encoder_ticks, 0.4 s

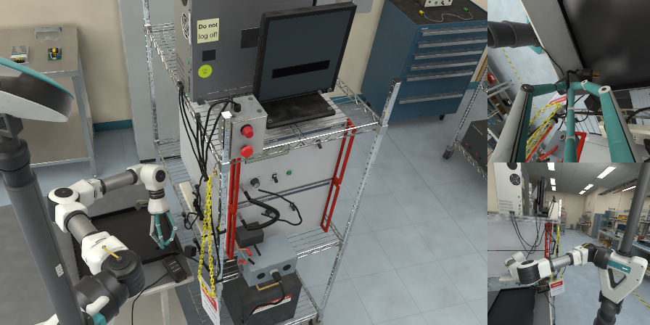R joints 85 9 106 87 -108 -89 -8, 218 -557 103, -37 29 -88, -1 -95 -31, 1, tips 0 -9 198, 5 4 199, 0 6 194. Torso joints 381. Base. Camera -616 267 1608, 39 -63 -67, -82 -57 6
3019,2155,3257,3038,815,1031,1961,1,0,-9,198,5,4,199,0,6,194,381,0,0,2048

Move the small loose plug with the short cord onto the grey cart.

3023,2197,3295,3004,803,955,2003,66,0,30,178,-45,-25,164,32,-19,171,381,0,0,2048
